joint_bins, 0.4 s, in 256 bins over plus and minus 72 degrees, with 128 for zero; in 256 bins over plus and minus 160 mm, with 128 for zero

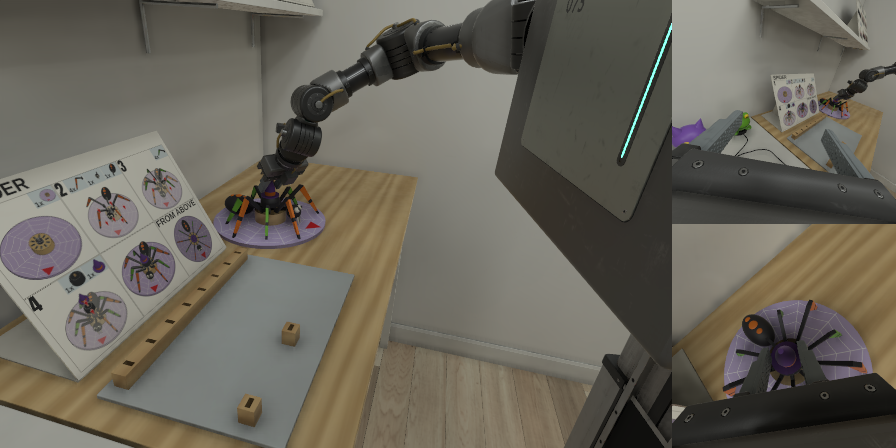R joints 78 67 -108 93 -44 -44 -27, 546 -607 106, 46 -47 -75, -72 -70 0, 37. L joints 17 50 0 107 -54 18 -129, 545 293 306, 51 -85 -15, -86 -51 -4, 110. Torso joints 833. Base. Camera 316 362 485, 5 -90 -44, -100 -8 5

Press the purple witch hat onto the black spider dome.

147 134 134 142 97 130 141 178 128 128 128 128 128 128 128 255 129 128 128 128
